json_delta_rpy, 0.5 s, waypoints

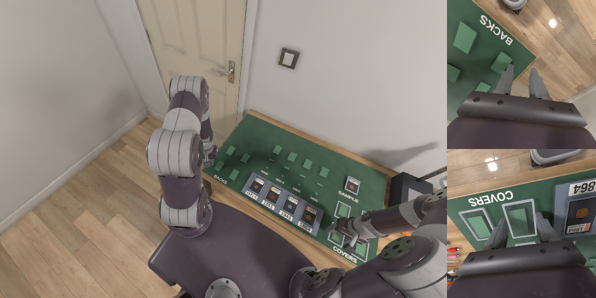R 347 -318 844, 0 -1 -100, 2 100 0, 58. L 332 330 883, 1 0 -100, -46 89 0, 34. Base. Head 31 56. Camera 3 36 1650, 47 29 -83, 52 -85 0

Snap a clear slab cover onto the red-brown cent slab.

{"right": {"position": {"x": 10.9, "y": 144.1, "z": 20.9}, "rotation": {"roll": 0.3, "pitch": -0.1, "yaw": 0.0}, "grip": 0.60}, "left": {"position": {"x": 0.1, "y": 0.7, "z": -0.3}}, "base": {"forward": 0.0, "left": 0.2, "turn_left": 0.0}}
